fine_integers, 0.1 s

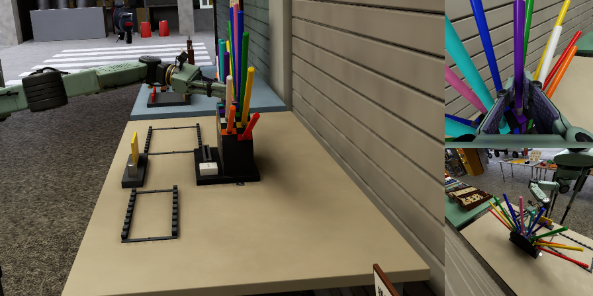R 933 -100 1066, 86 -47 -20, -51 -78 -35, 14. Base. Camera 807 -1559 1351, 7 95 -30, 99 -9 -4
93264,-9957,106582,21551,-9995,19262,1449,0,0,0

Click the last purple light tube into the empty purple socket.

93314,-8914,104682,22047,-10012,18914,0,10,-9,-9
